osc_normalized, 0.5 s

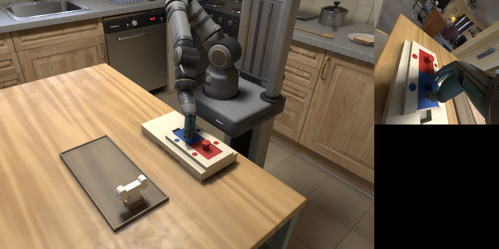R 384 180 63, 10 4 -99, 59 81 9, 34, tips 13 15 105, 18 61 105, 4 62 105. Base. Camera 846 709 565, -54 -63 -56, -77 64 2

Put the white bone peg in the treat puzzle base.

[0.283, 0.106, 0.236, -0.100, -0.124, 0.222, 0.20, 0.000, 0.009, 0.000, 0.000, 0.000, 0.000, 0.000, 0.000, 0.000, 0.000, 0.000, 0.000]
